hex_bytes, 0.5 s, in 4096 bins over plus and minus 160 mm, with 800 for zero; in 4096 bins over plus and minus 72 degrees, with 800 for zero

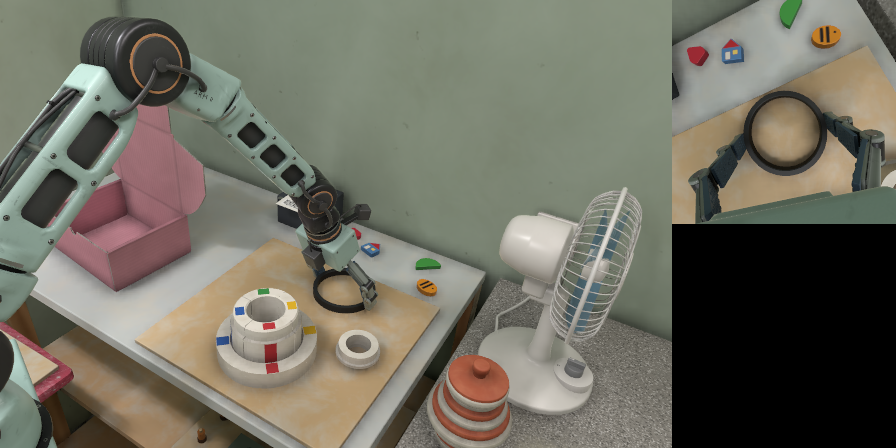R 48 690 841, 25 93 27, 74 0 -67, 124. Camera 711, 2 54 84, 100 -5 0

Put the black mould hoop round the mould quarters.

84D7FF71F8008008004DA
